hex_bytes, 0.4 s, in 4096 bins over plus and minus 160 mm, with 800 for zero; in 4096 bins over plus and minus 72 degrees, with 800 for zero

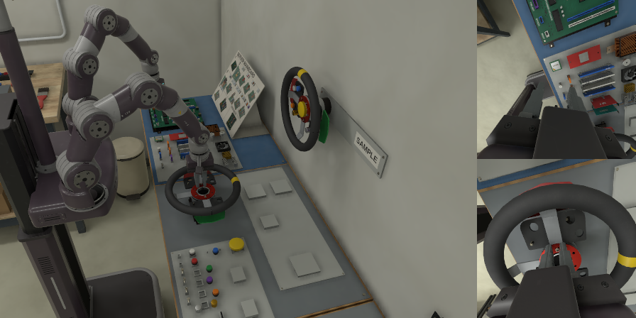R -122 985 1129, 0 100 1, 97 0 26, 15. L -349 888 1534, 1 100 0, 97 -1 -24, 46. Base. Camera 1951, 1 61 79, 100 -2 0

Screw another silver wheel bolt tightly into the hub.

7FE7FF8087F580224AD6D800800800800800800820800800800
